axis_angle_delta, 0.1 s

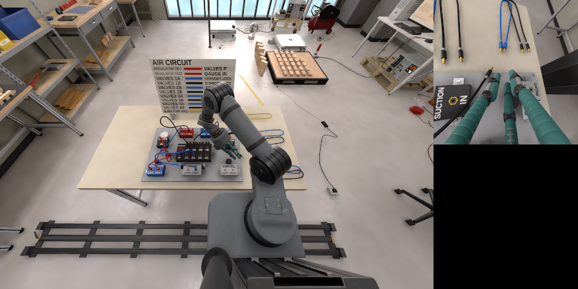R 429 45 63, -28 -60 -75, -64 -47 61, 25. Base. Head 0 57. Camera 10 169 841, 54 0 -84, 0 -100 0

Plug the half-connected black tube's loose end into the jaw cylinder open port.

position: 0.3 -0.4 -0.1; rotation: 0.31 0.00 0.95 0.8
base: 0.0 0.0 0.0
